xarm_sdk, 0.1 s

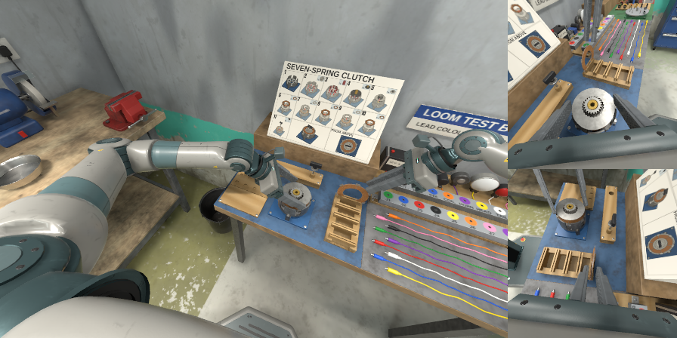R 633 -193 119, 4 50 -86, 100 -9 0, 18. L 549 30 91, 30 -64 -71, -90 -43 0, 100. Base. Camera 130 27 633, 63 24 -74, 35 -94 0
right.set_servo_cartesian([632.8, -193.4, 118.5, 180.0, -30.2, 85.1])
right.set_gripper_position(119)
left.set_servo_cartesian([548.8, 30.2, 91.1, 179.9, -44.9, -64.7])
left.set_gripper_position(664)
base.move(0.0, 0.0, 0.0)

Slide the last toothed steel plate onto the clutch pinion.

right.set_servo_cartesian([633.0, -193.5, 118.4, 180.0, -30.2, 85.1])
left.set_servo_cartesian([548.9, 29.7, 84.1, 179.9, -45.0, -64.7])
left.set_gripper_position(610)
base.move(-0.2, 0.0, 0.0)
